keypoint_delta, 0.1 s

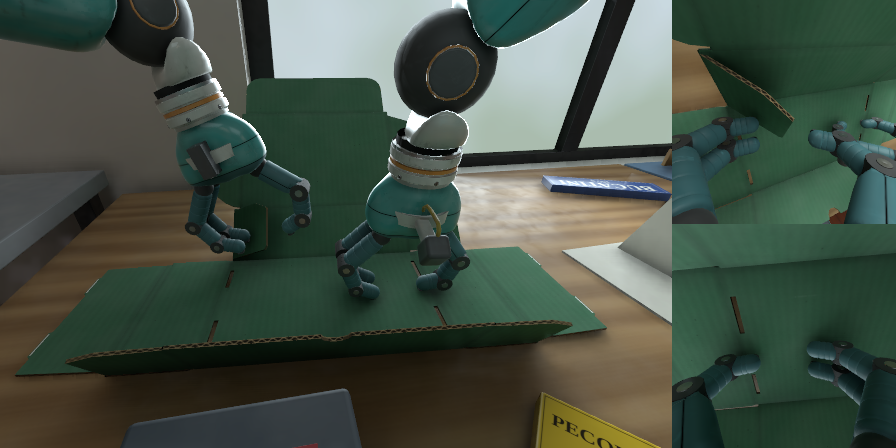R 70 243 277, -4 100 9, -100 -4 -6, 45, tips 0 -32 129, 12 30 130, -12 32 130. L -81 197 313, 33 94 2, 94 -33 -4, 48, tips 0 33 129, 12 -32 130, -12 -32 131. Base. Head -7 29. Camera 246, 0 49 87, 100 0 0

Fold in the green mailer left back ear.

R505510500511500500491501499t500491504i500502503 L515510518499498517510498488t500500501i500503500m500500500
